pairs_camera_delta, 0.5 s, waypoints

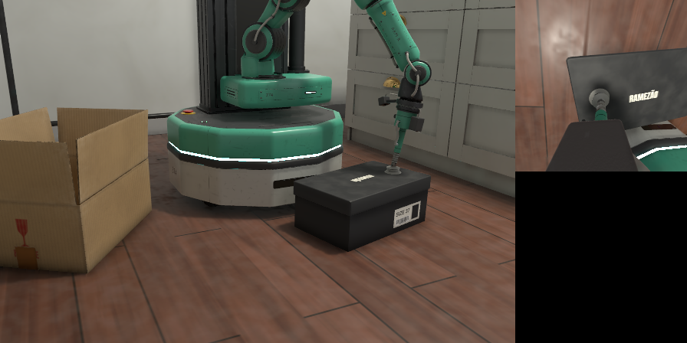R 367 5 1300, -18 96 23, -78 0 -63, 0. Camera 508, 0 -96 -29

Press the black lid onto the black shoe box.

position x=+0 y=+16 z=+4 rotation rx=-0.2 ry=+0.0 rz=+0.4
